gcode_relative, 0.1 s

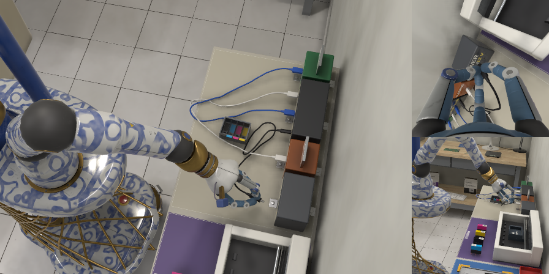R 586 121 119, 75 6 -65, -65 -8 -76, 4, tips 0 -7 143, 11 3 145, -11 3 144. Base. Camera 679 -269 1303, -21 37 -90, 91 41 -4

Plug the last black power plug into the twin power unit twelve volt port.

G91 G1 X0.8 Y0.5 Z-0.2 A0.0 B0.2 C1.5 S0.0
M100 (middle) 1.0 0.0 0.7
